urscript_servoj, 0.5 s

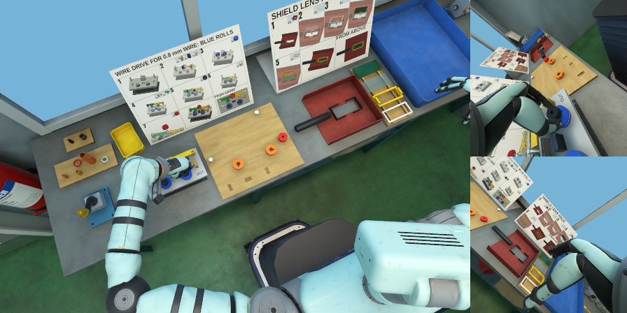R joints -16 97 77 118 147 -124 77, 321 -392 347, 0 0 -100, 100 0 0, 81, tips 13 -10 103, 18 89 104, 3 89 105. L joints 80 81 -73 90 151 -74 -41, 513 293 104, -1 0 -100, -21 98 0, 15, tips 14 -21 104, 12 -59 105, 6 -38 53. Torso joints 230. Base. Camera 243 240 966, 28 -13 -95, -42 -91 0
servoj([-0.2872, 1.6956, 1.3379, 2.0566, 2.5676, -2.1664, 1.3366]) # right
rq_move(0) # right
set_thumb([0.013, -0.010, 0.103]) # right
set_index([0.018, 0.089, 0.104]) # right
set_middle([0.003, 0.089, 0.105]) # right
servoj([1.3961, 1.4199, -1.2780, 1.5645, 2.6304, -1.2908, -0.7227]) # left
rq_move(208) # left
set_thumb([0.014, -0.021, 0.104]) # left
set_index([0.012, -0.059, 0.105]) # left
set_middle([0.006, -0.038, 0.053]) # left
set_torso([0.230])
set_base([0.000, 0.000, 0.0000])

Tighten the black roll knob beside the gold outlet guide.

servoj([-0.2871, 1.6974, 1.3344, 2.0553, 2.5641, -2.1625, 1.3339]) # right
servoj([1.5415, 1.5823, -1.4765, 2.0025, 1.6242, -0.8788, 0.7955]) # left
rq_move(203) # left
set_thumb([0.012, -0.019, 0.104]) # left
set_middle([0.006, -0.037, 0.061]) # left
